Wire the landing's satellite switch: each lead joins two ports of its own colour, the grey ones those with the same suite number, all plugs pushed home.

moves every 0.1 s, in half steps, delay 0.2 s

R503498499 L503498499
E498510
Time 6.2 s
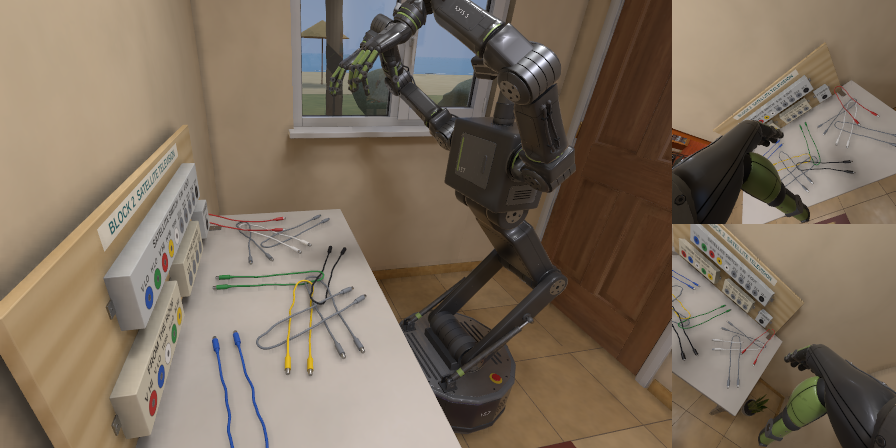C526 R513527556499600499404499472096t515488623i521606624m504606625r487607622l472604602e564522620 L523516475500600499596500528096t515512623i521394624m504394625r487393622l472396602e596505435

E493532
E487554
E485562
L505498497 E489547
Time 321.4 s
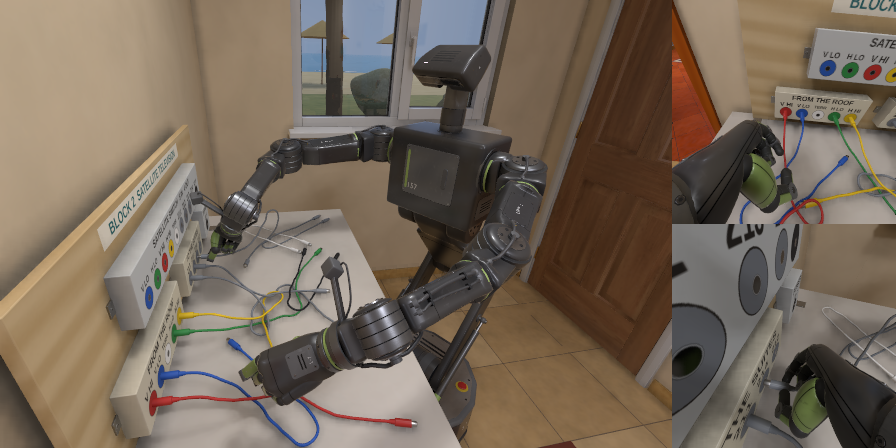C526 R416625446455586475485520597001t515535606i519557607m507545562r490543555l478542550e464568503 L474612349467577555585500552010t517471606i517435607m506457574r490460566l479461560e573576379

Rt505518490i504483490
hold
Ri503483489
hold
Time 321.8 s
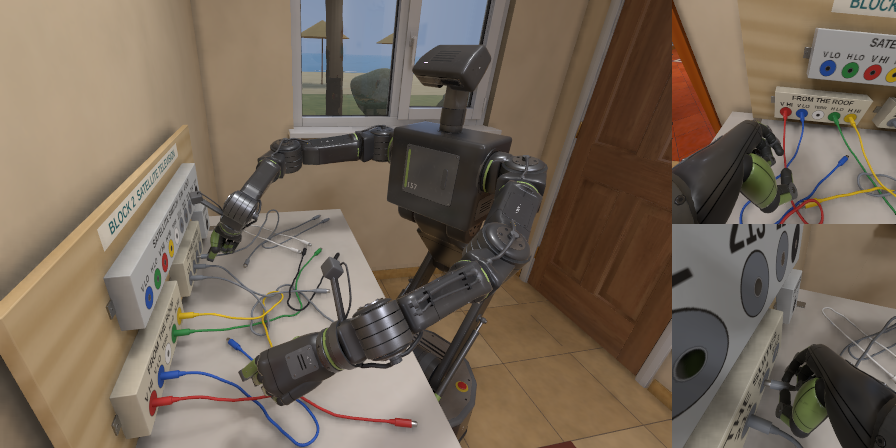C526 R416625445455586475485520597000t514536606i519557607m507545562r490543555l478542550e464568503 L474612349467577555585500552010t517471606i517435607m506457574r490460566l479461560e573576380

hold
R499496502
R504496502
R508498502
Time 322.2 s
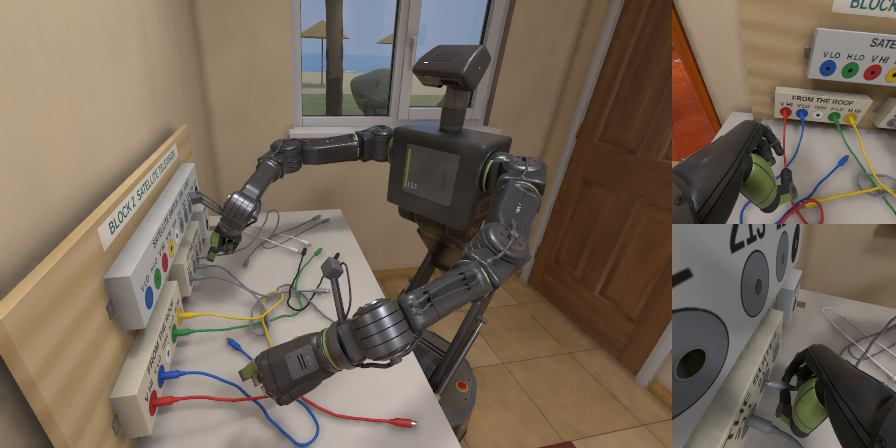C526 R416625446455586475485520597000t515536606i519557607m507545562r490543555l478542550e464568503 L474612349467577555585500552010t517471606i517435607m506457574r490460566l479461560e573576380

R511496504
R511496504t504515491i503486491
Rt503511495i501490495
Rt503508496i502492496
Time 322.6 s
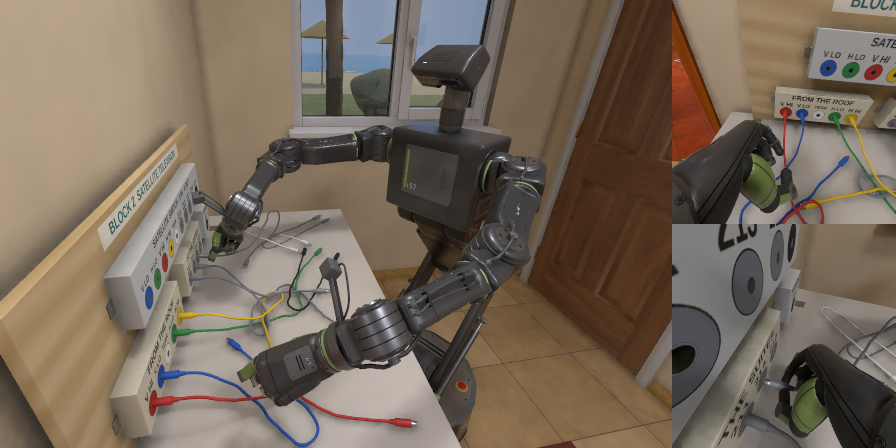C526 R417625446455586475484520597000t516535606i519556607m507545562r490543555l478542550e464568504 L474613349467577555585500552010t517471606i517435607m506457574r490460566l479461560e573576379

Ri502492496
hold
hold
hold
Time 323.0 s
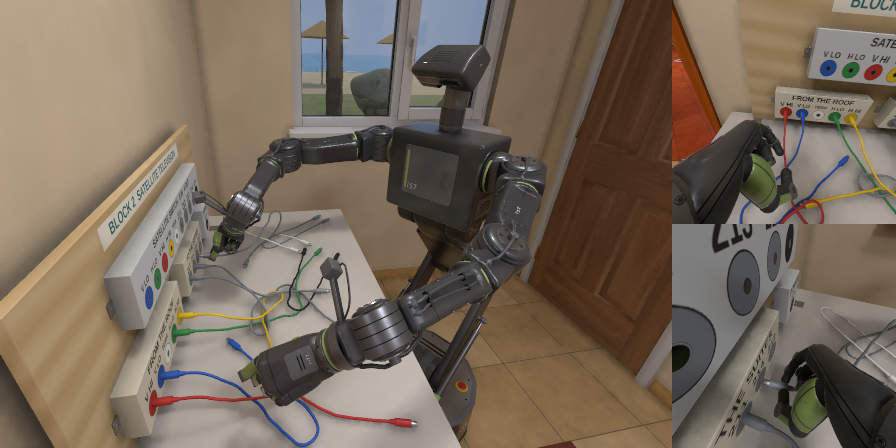C526 R417625446455586475485520597001t516535606i520557608m507545562r490543555l478542550e464568504 L474613349467577555585500552010t517471606i517435607m506457574r490460566l479461560e573576379

hold
R508498502490504497500
R513500505481506494500
R511502506473506492500
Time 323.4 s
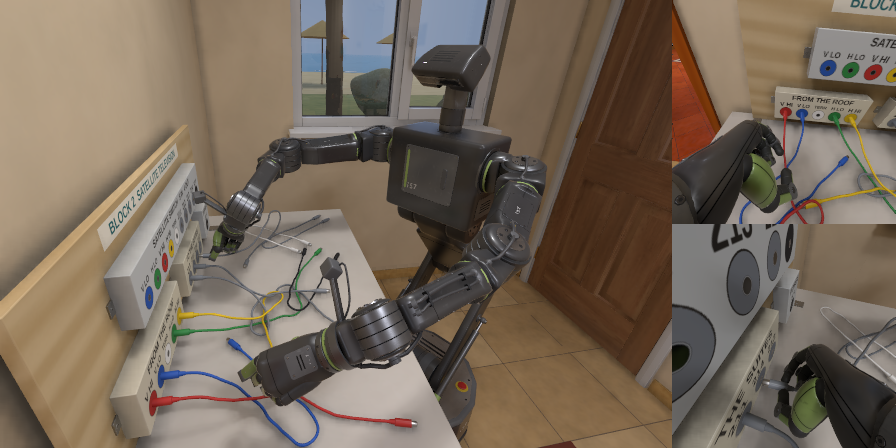C526 R418625446455585473486523596001t516535606i520557608m507545562r490543555l478542550e463568505 L474613349467577555585500552010t517471606i517435607m506457574r490460566l479461560e573576379

R504504505470506493500
R498502504473506495500
R495500502480504496500
R498498499488502498500
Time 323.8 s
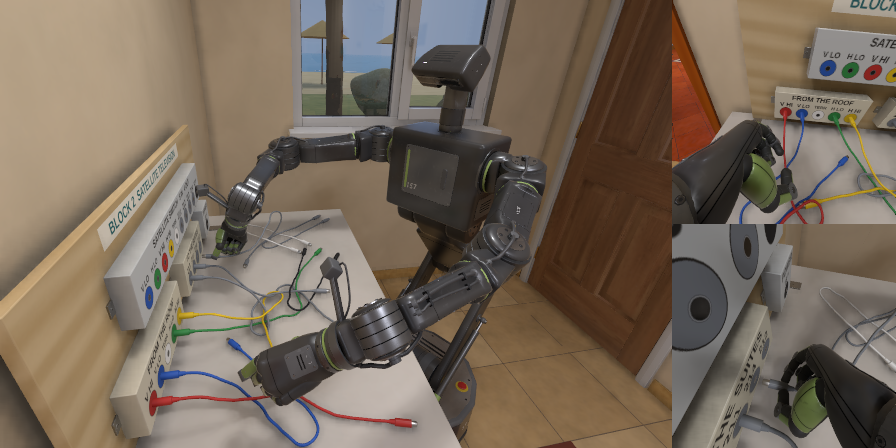C526 R419626446458581458492542590001t516535606i520557608m507545562r490543555l478542550e462570514 L474612349467577555585500552010t517471606i517435607m506457574r490460566l479461560e573576379

hold
hold
hold
hold
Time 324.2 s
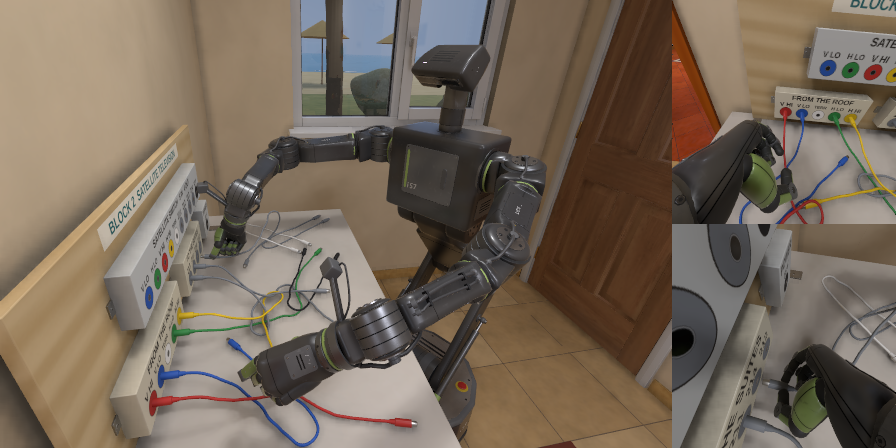C526 R418626446458579454493548588001t516535606i520557608m507545562r490543555l478542550e461570516 L474613349467577555585500552010t517471606i517435607m506457574r490460566l479461560e573576379

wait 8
R502498501
hold
hold
hold
hold
hold
hold
hold
R497496501500498500500
R491496500
R492496498500498500500
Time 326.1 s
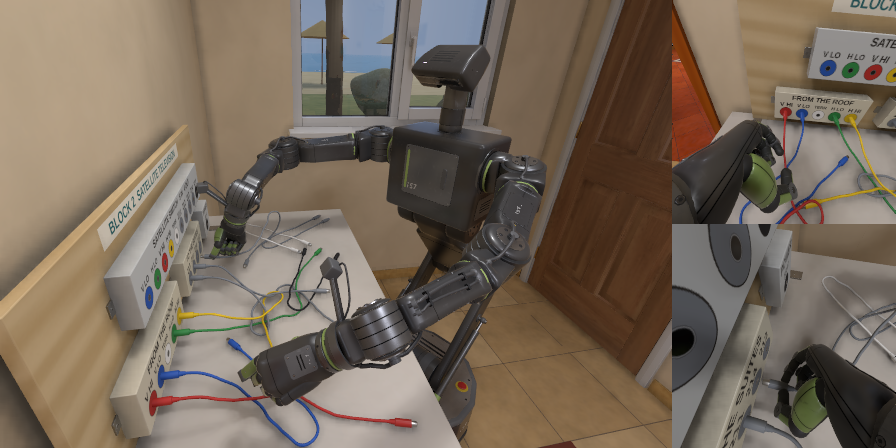C526 R418626446458579454493547588001t516535606i520557608m507545562r490543555l478542550e461570516 L474613349467577555585500552010t517471606i517435607m506457574r490460566l479461560e573576379

R495496497
R494496499
R496494500
R496492500t502510495i500491495
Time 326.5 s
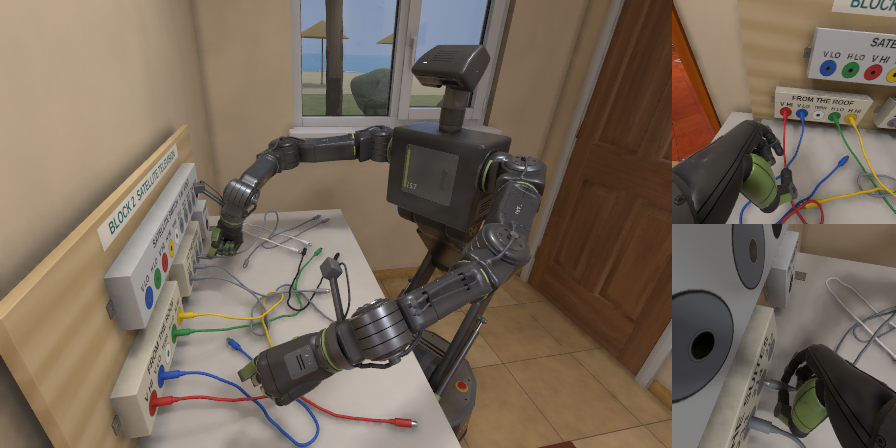C526 R416626445459579454492547588001t516535606i520557608m507545562r490543555l478542550e461570515 L474613349467577555585500552010t517471606i517435607m506457574r490460566l479461560e573576379

R494492499t503512494i501489494
Rt503514493i502487493
Rt504515492i503486492
Rt504517490i503484490
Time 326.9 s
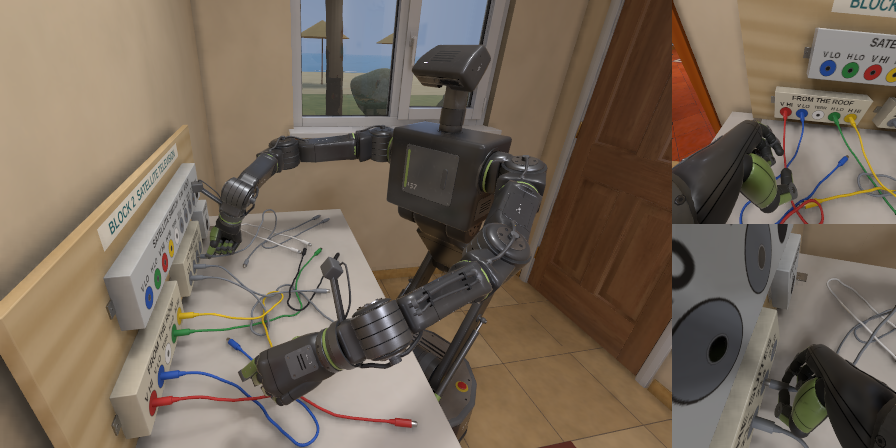C526 R416625445459579454492547588001t515535606i519557608m507545562r490543555l478542550e461570515 L474612349467577555585500552010t517471606i517435607m506457574r490460566l479461560e573576379

Rt505519489i504483489
Rt505522486i505480486m500500501r500500501
R496494500499506506500t507529477i507473477
R494492499499512511500t507530476i507472476
R489492499500510509500
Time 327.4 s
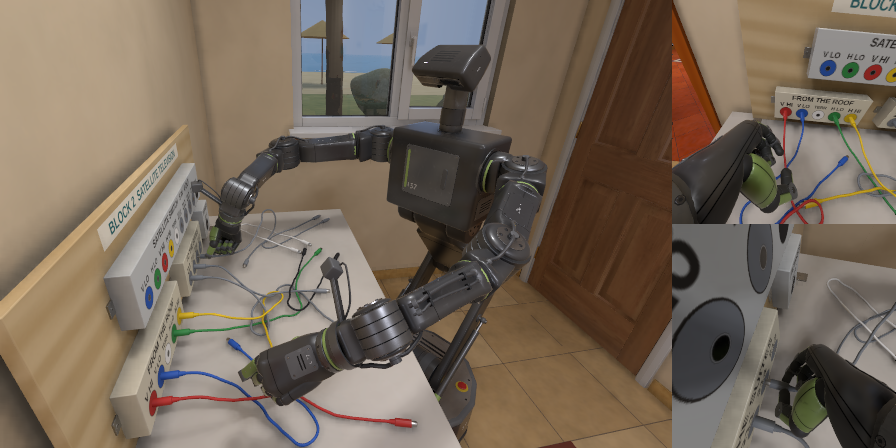C526 R415625445459579454492547588000t515536606i518557608m507545563r490543556l478542551e461570514 L474612349467577555585500552010t517471606i517435607m506457574r490460566l479461560e573576379

R483490498t507530476i507471475
R480490498
R481490497
R479490497
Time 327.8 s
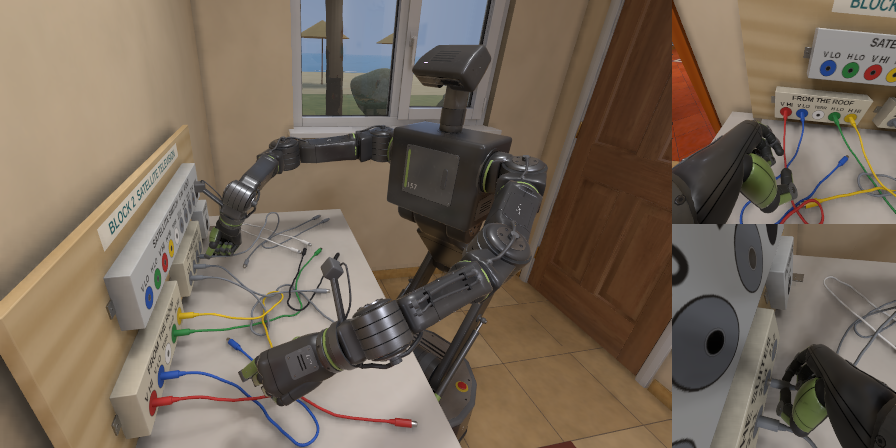C526 R414625444453577457495547588000t514539606i518559608m507545563r490543556l478542551e462570512 L474612349467577555585500552010t517471606i517435607m506457574r490460566l479461560e573576379

R479492497
R482492499
hold
hold
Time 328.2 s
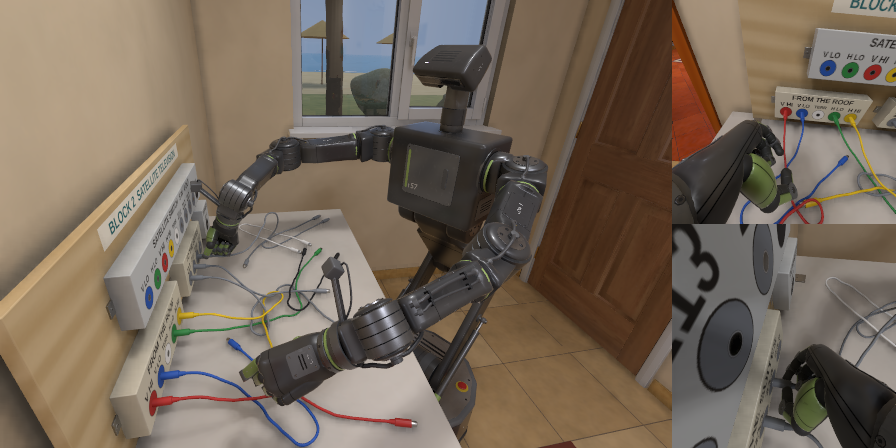C526 R413624443453577457495547588000t513540605i518561608m507545563r490543556l478542551e462570511 L474612349467577555585500552010t517471606i517435607m506457574r490460566l479461560e572576380

Ri508469476m500500499r500500499 L502498505500502500500
R496494500t509523482i507470478m500500501r500500501l500499501 L515498518498516499500
R500498500500500500500t507510492i504483490m500499505r500500503l500499503 L529498530496530498500
R502498501t505495501i500499498r500496506l501498504 L542498539496542498500
R502494501t504490502i499505500m500498508r500498505l501498505 L552498547494550499500
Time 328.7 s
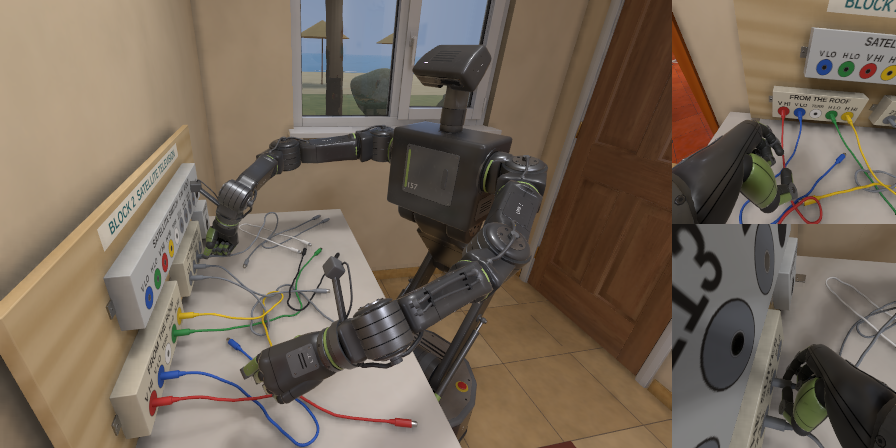C526 R413624443453577457495547588000t513540605i518560608m507545563r490543557l478542551e462570511 L477613352472577557589500545010t517471606i517435607m506457574r490460566l479461560e573576379

R511478501t504489502i499506500m500498505r500499504l500499503 L556498551494554499500
R525462505i499505501m500500506r500500504 L557498554494556499500
R547456510t501497500i500502500l500500502 L558498557494558499500
R563458514t500501500 L560498558494558499500
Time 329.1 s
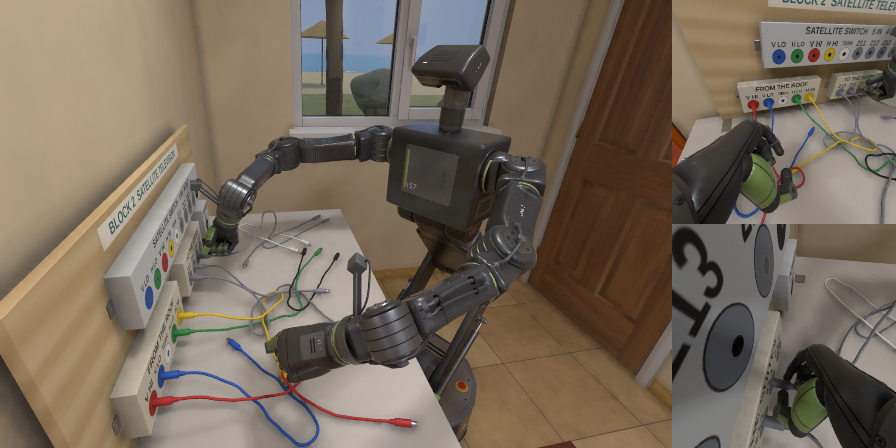C526 R414622444453577457495547588009t518530607i517566608m507542572r490541562l478540556e462568513 L488613361495580559600500509010t517471606i517435607m506457574r490460566l479461560e575577378

R573464522502496501500i500499500r500500502 L558498557495556502500
R576466528504490502500t499501500l501500502 L557498554495556502500
R576470540506482506500 L556498556495558502500e503500499
R574472552509474509500 L556498556495556502500
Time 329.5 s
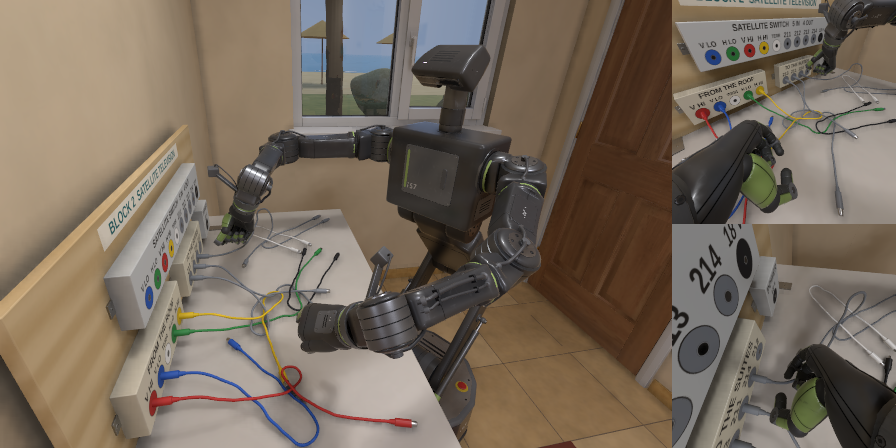C526 R428613447454577456492546588011t518529607i517566608m507544574r490540565l478540558e461565520 L501613373519583552594500466010t517471606i517435607m506457574r490460566l479461560e577578377

R561468568511466513500 L555498553496554503500
R544464581512460516500 L552500551496552503500
R520460588510458515500 L542500544496542503500
R501456590507458515500 L533498532499532502500
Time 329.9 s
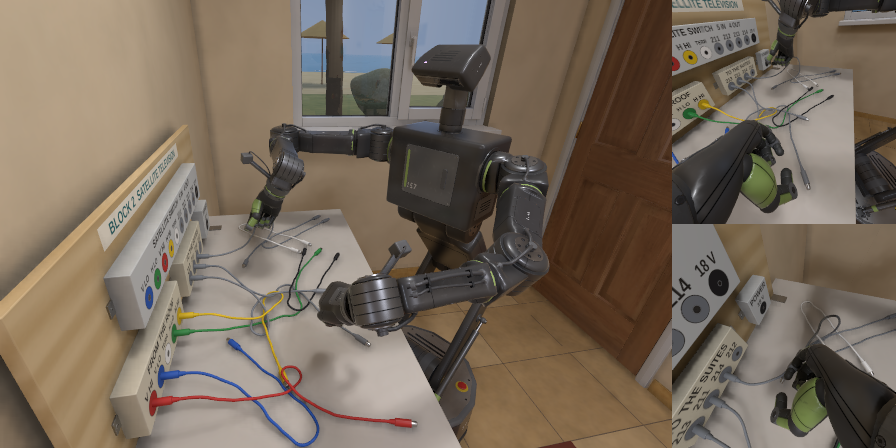C526 R443607459457576451469539587010t517529607i517565608m507544574r490540566l479540559e461562536 L514613384536586537572500430010t517471606i518435607m506457574r490460566l479461560e581580376

R484454587507458517500 L518498517500518500500
R473454583504458518500
R461458572502460517500
R454462564502462517500
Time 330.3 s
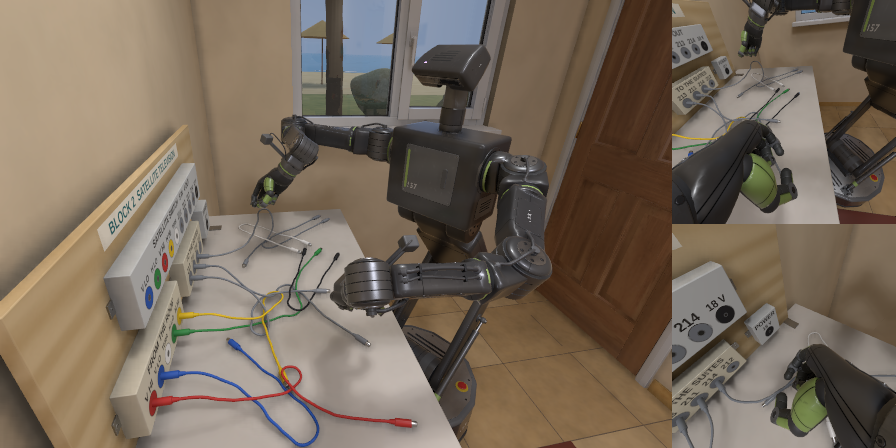C526 R442597479464574442438528574010t517529607i517565608m507544574r490540566l479540559e470560565 L519614389541587528556499417010t517471606i517435607m506457574r490460566l479461560e581581376

R453468547500468516500
R463478530499478511500
R481488514499488506500 L503498499
hold
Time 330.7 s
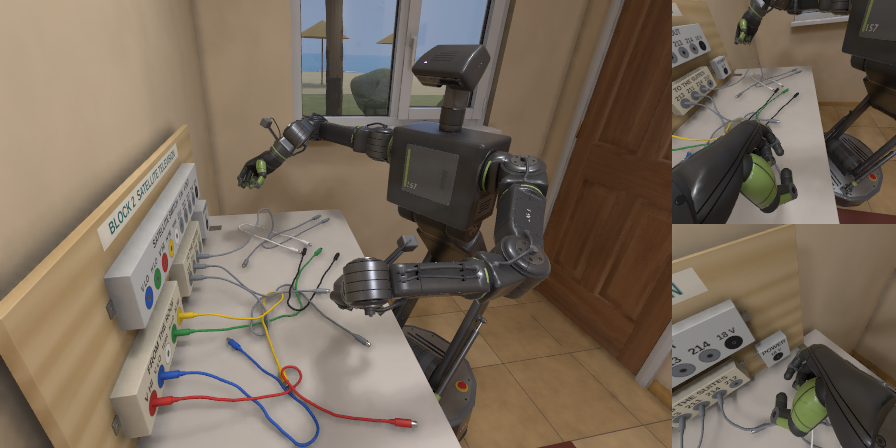C526 R432590491472570435419519555010t517529607i517565608m507544574r490540566l479540559e483563583 L519613389542587528557499418010t517471606i518435607m506457574r490460566l479461560e581581376

hold
hold
hold
hold
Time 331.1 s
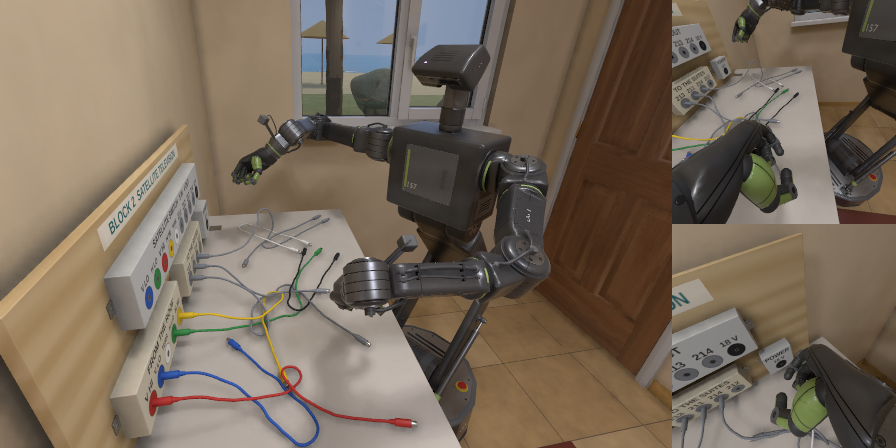C526 R430589492473569433417517552010t517529607i517565608m507544574r490540566l479540559e484563584 L519613389542587528557499418010t517471606i517435607m506457574r490460566l479461560e581581376

hold
L504500497
hold
L503498499
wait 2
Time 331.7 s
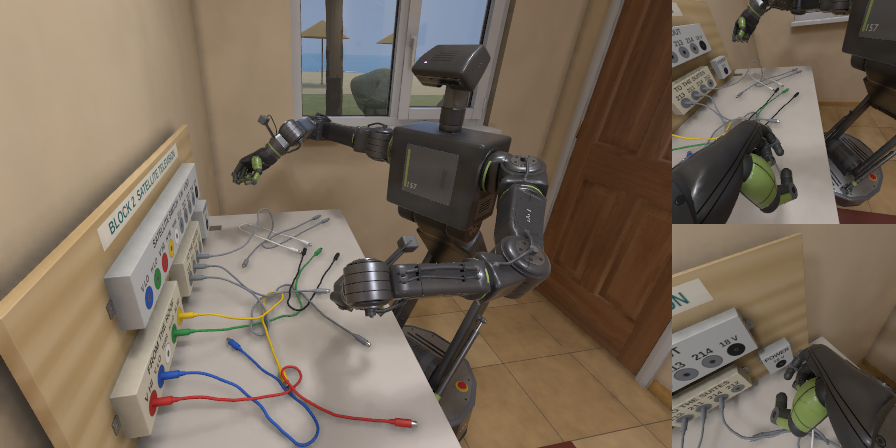C526 R430589492473569433417518552010t517529607i517565608m507544574r490540566l479540559e484563584 L519614389542587528557499418010t517471606i518435607m506457574r490460566l479461560e581581376

B500500498
B500501492
B500503483
B500504473
R505496498 B500505464
B500506457
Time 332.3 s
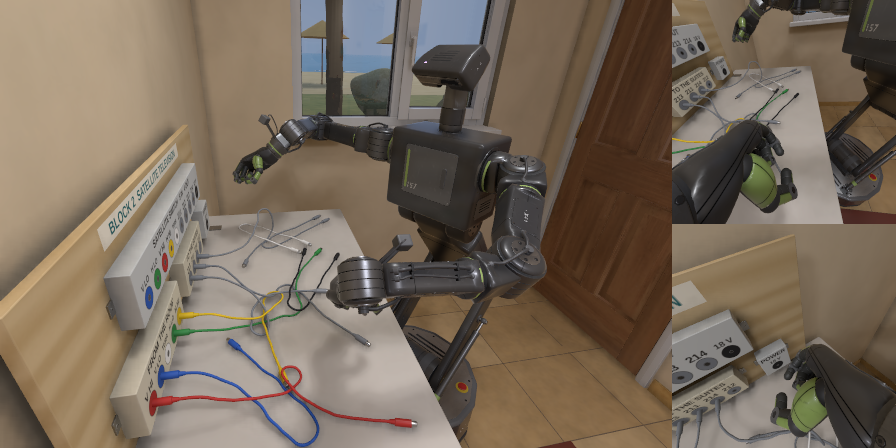C526 R431589497470569434419518555010t517529607i517565608m507544574r490540566l479540559e489563588 L516614391543587526554499416010t517471606i517435607m506457574r490460566l479461560e576581376

B500507450
B500508443
B500509436
B501510431
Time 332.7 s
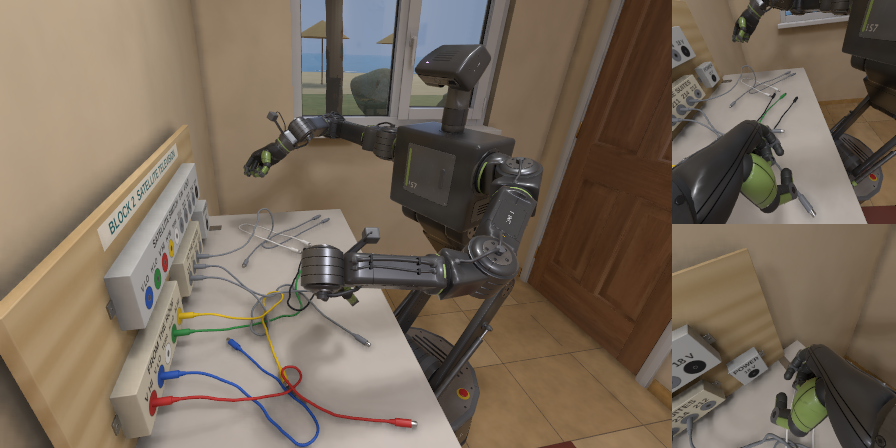C526 R435589516461569439427518566010t517529607i517565608m507544574r490540566l479540559e507563599 L504614399546587520541499409010t517471606i517435607m506457574r490460566l479461560e560581376

B501511427
B501511424
B500511421
B500511420
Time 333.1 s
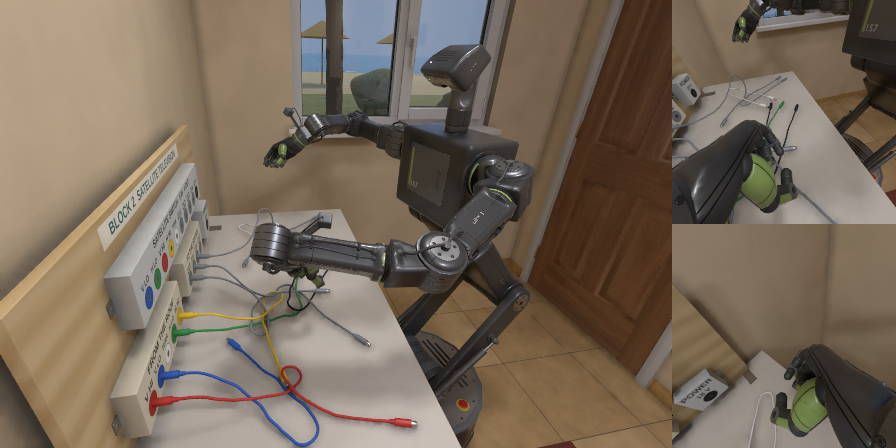C526 R446589544449569449443518580010t517529607i517565608m507544574r490540566l479540559e535563609 L488614415549587510521499402010t517471606i517435607m506457574r490460566l479461560e537581381

B501512420
B501512420
B500511423
B500510426
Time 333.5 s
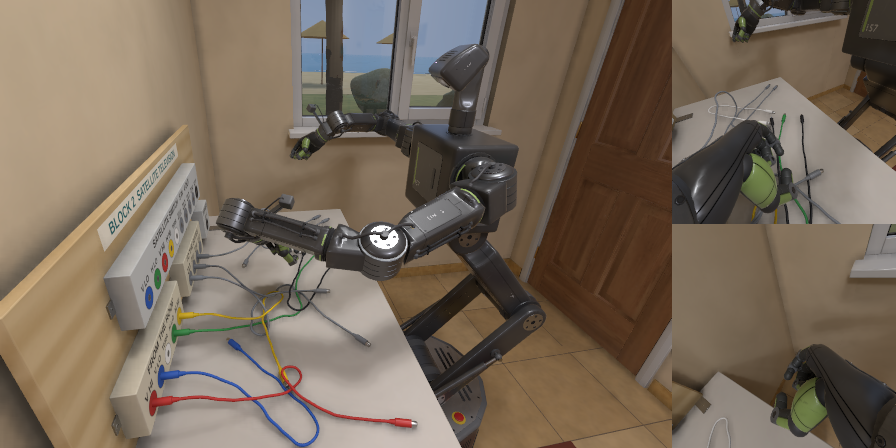C526 R466589573438569463465518592010t517529607i517565608m507544574r490540566l479540559e568563614 L475613437550587497496499400010t517471606i517435607m506457574r490460566l479461560e514581391

B501510430
B501509435
B500509441
B500508447
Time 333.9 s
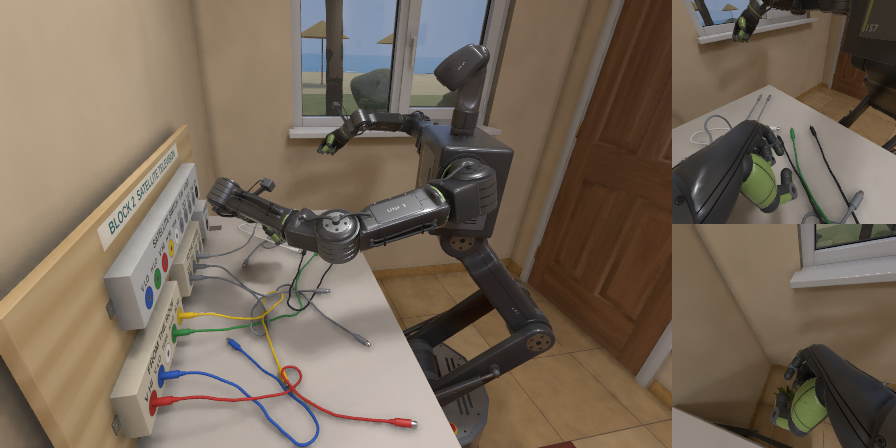C526 R490589594431569478486518597010t517529607i517565608m507544574r490540566l479540559e598563611 L468613459548587486473499404010t517471606i517435607m506457574r490460566l479461560e496581406

B500507454
B500505462
B500504471
B500503479
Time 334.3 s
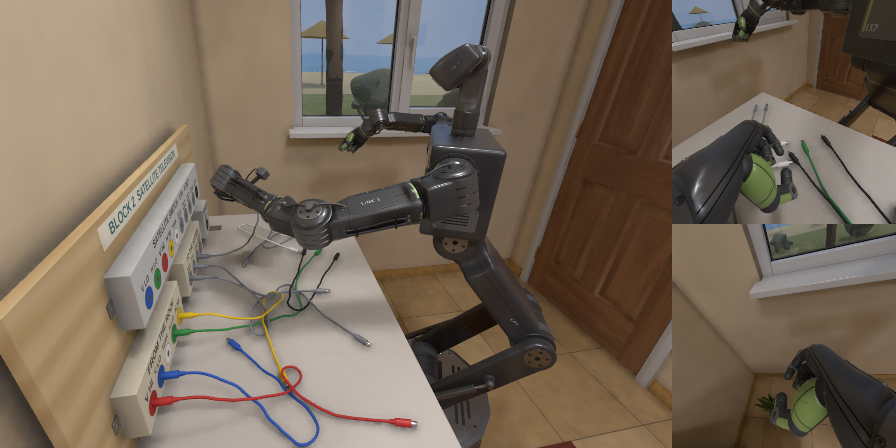C526 R509589604429569489502518598010t517529607i517565608m507544574r490540566l479540559e616563605 L466614475545587479459499409010t517471606i517435607m506457574r490460566l479461560e487581417

B500502488
hold
hold
hold
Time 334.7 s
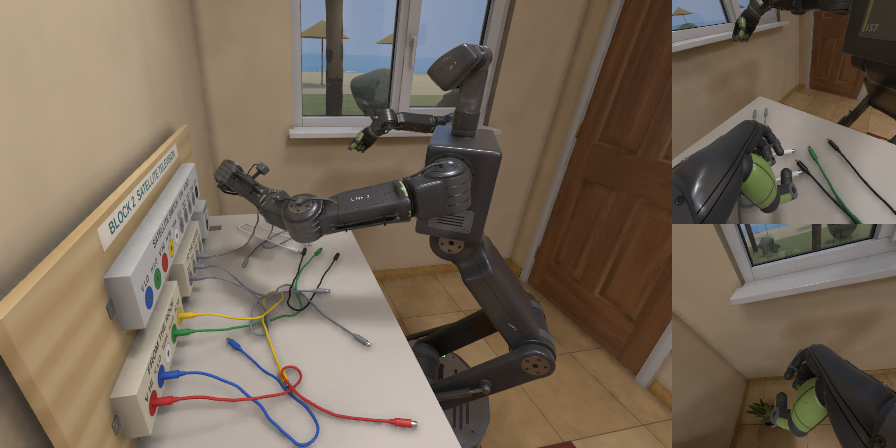C526 R516589608428569493507518598010t517529607i517565608m507544574r490540566l479540559e622563603 L466614481544587476454499411010t517471606i517435607m506457574r490460566l479461560e484581421

hold
L503520493
L504544488
L504560488500498500500
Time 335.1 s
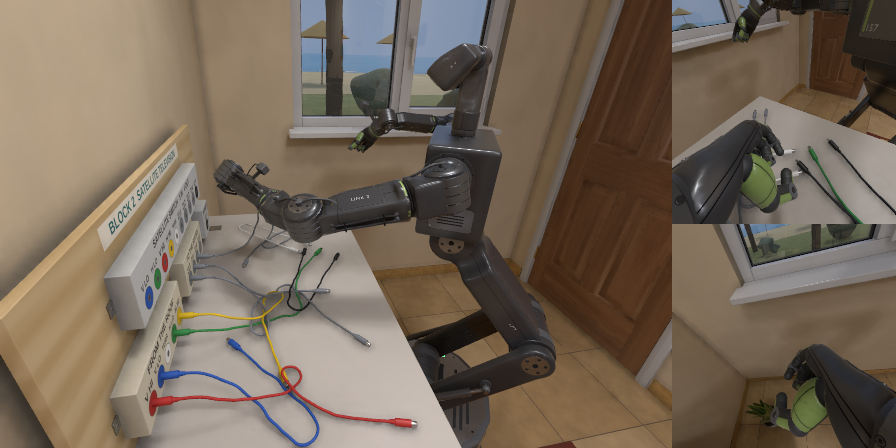C526 R515589608428569493507518598010t517529607i517565608m507544574r490540566l479540559e622563603 L466615480544587476454499411010t517471606i517435607m506457574r490460566l479461560e484582420

L503564491
L503558493503498501500
L502546496
L502524496
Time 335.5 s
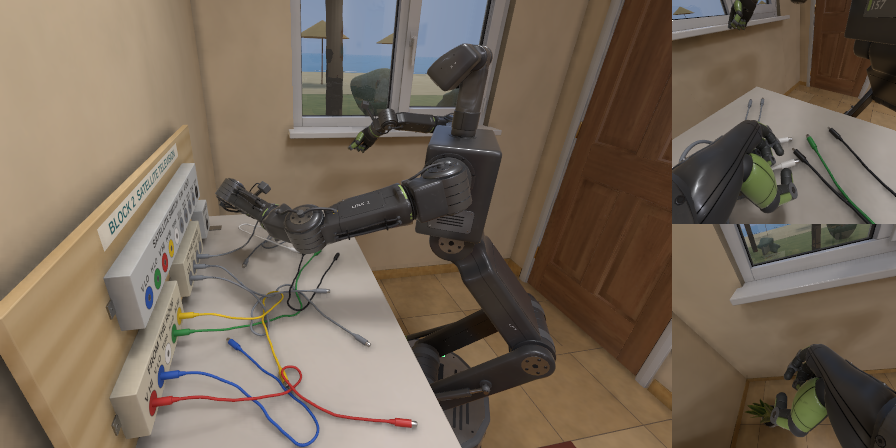C526 R515589608428569493507518598010t517529607i517565608m507544574r490540566l479540559e621563603 L467629479545587477455500411010t517471606i517435607m506457574r490460566l479461560e486588419

hold
L501498497
hold
L502500499
L507508507500502500500
L510518515500504500500
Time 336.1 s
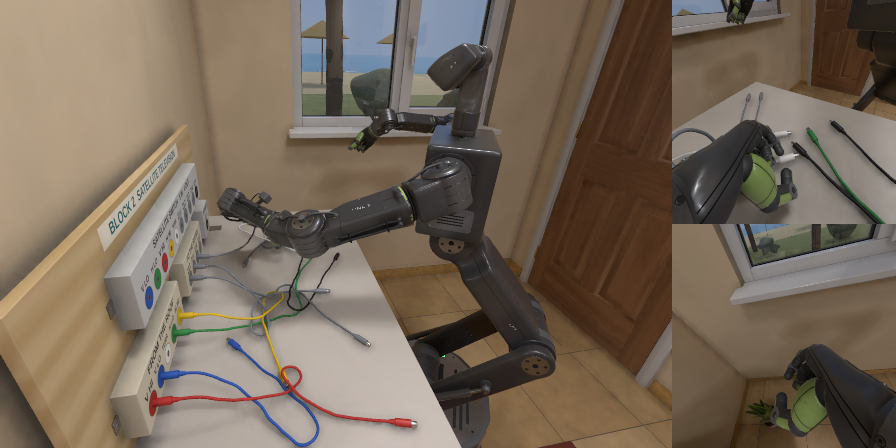C526 R515589608428569493507518598010t517529607i517565608m507544574r490540566l479540559e622563603 L467632479544587478455500411010t517471606i517435607m506457574r490460566l479461560e487590419

L511524517500506500500
L510524515
L507522507500502500500
L503520501
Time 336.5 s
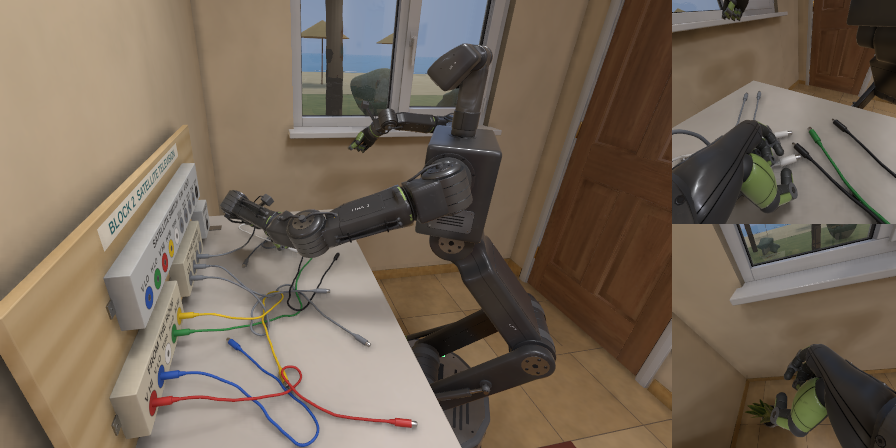C526 R515589608428569493507518598010t517529607i517565608m507544574r490540566l479540559e622563603 L469637482544587476452500412010t517471606i517435607m506457574r490460566l479461560e487592423

L502520499
L502518499
L502510499
hold
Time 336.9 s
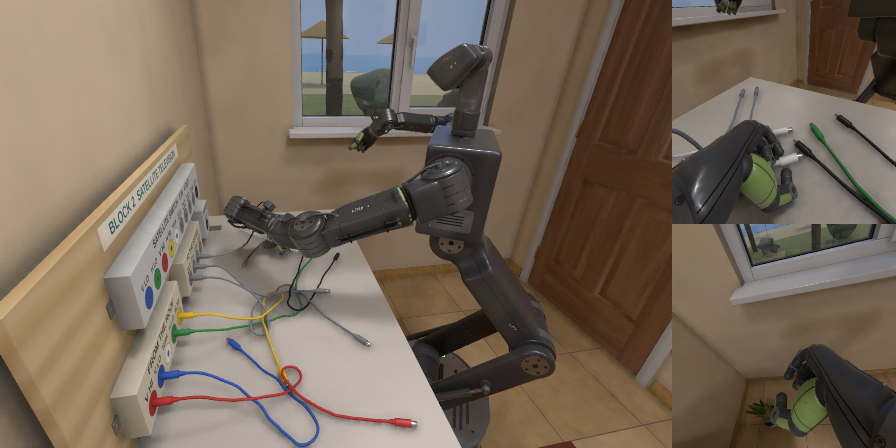C526 R515589608428569493507518598010t517529607i517565608m507544574r490540566l479540559e621563603 L469642483544587476452500412010t517471606i517435607m506457574r490460566l479461560e488594425

L502502496r500499501
hold
Li500501500
Lt500496500i501505500
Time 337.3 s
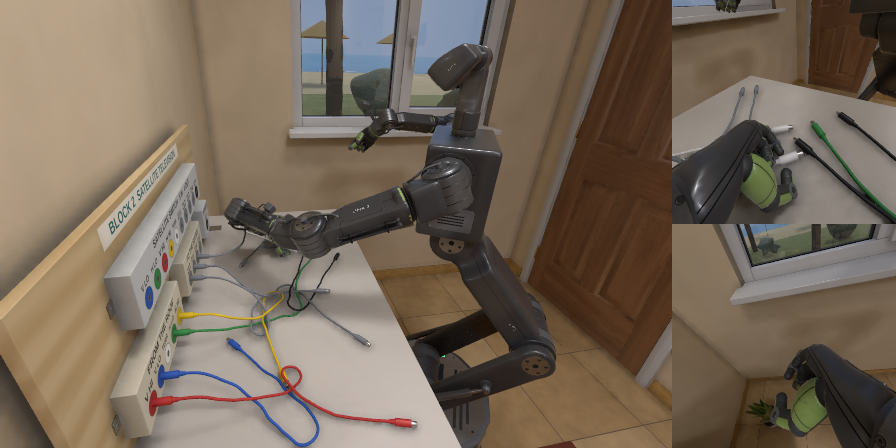C526 R515589608428569493507518598010t517529607i517565608m507544574r490540566l479540559e621563603 L469642483543587477452500412009t517470606i517435607m506457574r490460566l479461559e488594425

hold
Lt500496500i501505500
Li500505500
Lt500498500i500499500
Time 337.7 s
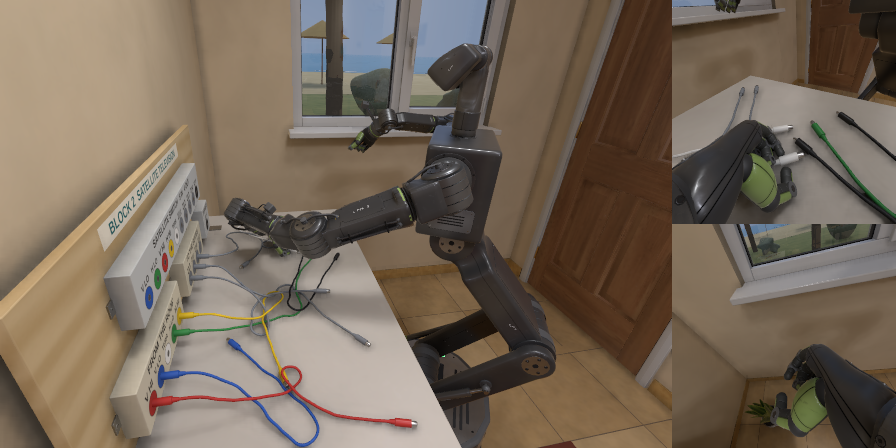C526 R515589608428569493507518598010t517529607i517565608m507544574r490540566l479540559e621563603 L469642483543587477452500412004t518467606i518439608m506457574r490460566l479461559e488594425

Lt500502500i500501500
Lt500494496i501508496m500500498r500500498l500500499
Lt501488493i502515492m500500497r500500497l500500497
Lt502483490i504517489m500500497
